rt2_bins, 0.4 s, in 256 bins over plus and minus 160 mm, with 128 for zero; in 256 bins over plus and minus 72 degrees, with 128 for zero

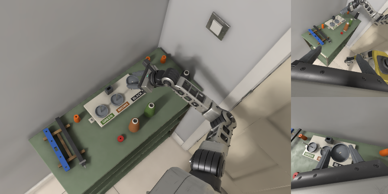R 400 -535 111, 73 -3 -68, -4 -100 0, 57. L 409 73 278, -5 -79 -62, -100 3 4, 110. Camera 270 7 1179, 4 -41 -91, -94 -31 10

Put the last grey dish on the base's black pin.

0 128 128 117 128 128 128 145 128 128 128 128 128 128 0
